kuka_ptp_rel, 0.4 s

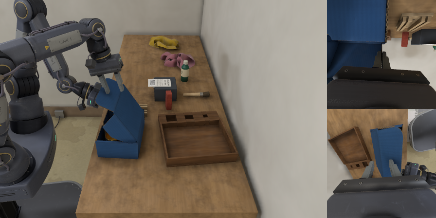R joints -29 21 9 80 -31 83 -36, 463 -72 249, 24 -6 -97, -94 24 -25, 44. L joints -43 26 -14 136 -155 48 154, 475 35 117, 91 -24 -33, 27 96 5, 2. Torso joints 389. Base. Camera 483 -943 772, 15 80 -58, 99 -17 2

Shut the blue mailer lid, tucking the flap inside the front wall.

R: PTP_REL {A1 1.42, A2 0.60, A3 -0.47, A4 5.56, A5 -0.19, A6 -5.81, A7 1.20}
R: GRIP(45.0)
L: GRIP(0.0)
